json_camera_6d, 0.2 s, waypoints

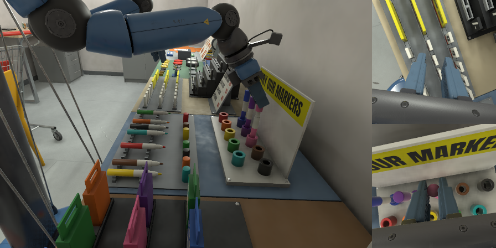R 201 -64 560, 53 75 40, 0 47 -88, 18. L -113 -283 895, 17 63 76, 86 27 -42, 27. Base. Camera 346, 5 -88 -47
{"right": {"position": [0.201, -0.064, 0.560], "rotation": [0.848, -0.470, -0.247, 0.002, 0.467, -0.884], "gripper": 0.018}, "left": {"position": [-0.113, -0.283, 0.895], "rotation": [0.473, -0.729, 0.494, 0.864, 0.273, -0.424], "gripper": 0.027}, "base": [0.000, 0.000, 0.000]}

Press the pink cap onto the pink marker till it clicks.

{"right": {"position": [0.199, -0.045, 0.570], "rotation": [0.852, -0.463, -0.243, 0.002, 0.468, -0.884], "gripper": 0.000}, "left": {"position": [-0.113, -0.283, 0.895], "rotation": [0.473, -0.730, 0.494, 0.864, 0.273, -0.424], "gripper": 0.027}, "base": [0.000, 0.000, 0.000]}
